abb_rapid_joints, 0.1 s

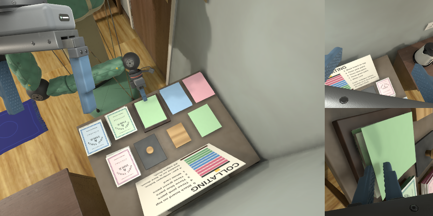R joints 9 16 -60 116 -28 -94 -19, 539 41 853, 68 -18 -71, 69 -18 70, 15. L joints 120 13 -90 96 80 -67 43, 760 -241 1591, 62 -38 -69, -67 -71 -21, 110. Torso joints 874. Base. Camera 946 -195 1859, -28 25 -93, 64 77 2
T_ROB_R: MoveAbsJ [8.9,15.9,-60.0,115.7,-27.9,-93.7,-18.6], vmax, fine, tool0;
T_ROB_R: g_MoveTo 15.4;
T_ROB_L: MoveAbsJ [119.7,13.1,-89.8,96.2,80.1,-66.7,42.7], vmax, fine, tool0;
T_ROB_L: g_MoveTo 110.0;
Set_torso [874.0];
Set_base [0.0,0.0,0.0];

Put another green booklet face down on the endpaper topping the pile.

T_ROB_R: MoveAbsJ [8.8,15.8,-60.1,115.8,-28.0,-93.9,-18.7], vmax, fine, tool0;
T_ROB_R: g_MoveTo 14.4;
Set_base [0.0,0.1,0.0];
